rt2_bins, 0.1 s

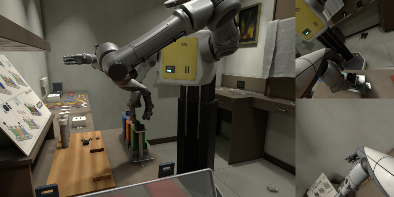R 411 -561 375, 76 65 -3, 65 -76 -9, 104, tips 9 -10 133, 25 112 135, 7 113 135, -11 113 131. L 559 124 162, 0 1 -100, 100 3 0, 41, tips 14 -22 134, 26 -80 135, 7 -79 135, -11 -43 71. Base. Camera 1033 572 361, -74 -65 -20, -66 75 -1

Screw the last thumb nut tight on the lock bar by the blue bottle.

0 128 128 128 128 128 128 0 128 128 128 128 128 128 128 128 128 128 128 128 128 129 128 128 126 168 153 128 128 128 128 128 128 128 128 128 128 128 128 128 128 128
